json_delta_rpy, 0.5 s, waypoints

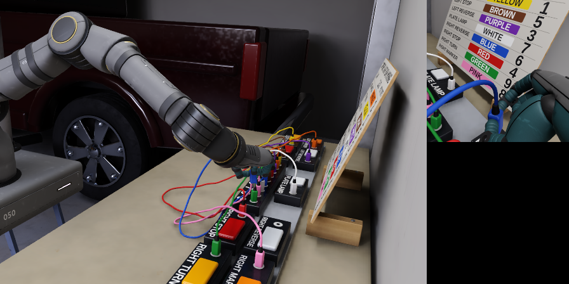R 616 160 143, -13 57 -81, 90 42 15, 4, tips 15 27 91, 15 49 92, 5 38 52. Base. Camera 773 -548 432, -32 90 -29, 94 35 6

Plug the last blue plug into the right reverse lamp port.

{"arm": {"position": {"x": 44.0, "y": 1.1, "z": -60.9}, "rotation": {"roll": 5.9, "pitch": 11.7, "yaw": -22.0}, "grip": 0.00, "thumb": {"thumb_x": 2.1, "thumb_y": 18.9, "thumb_z": -11.2}, "index": {"index_x": 4.0, "index_y": -17.0, "index_z": -12.0}, "middle": {"middle_x": 0.0, "middle_y": 0.0, "middle_z": -0.1}}, "base": {"forward": 0.0, "left": -0.1, "turn_left": 0.0}}
